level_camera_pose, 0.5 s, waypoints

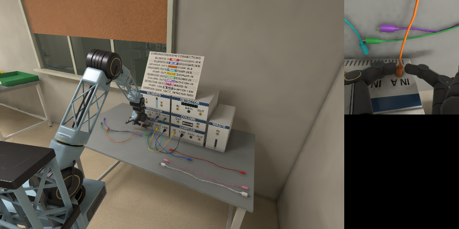R -221 716 1203, 1 92 38, -93 -14 35, 14, tips 0 -22 157, 30 124 158, 0 16 159, -30 123 158. Base. Camera 774, 2 45 89, 100 -4 0
R445679551501592538407486535014t500500500i500500500m500500500r500500500 B500500500

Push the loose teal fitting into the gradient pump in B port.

R445681551501592539407486535018t500500501i500503498m500503502r500501498
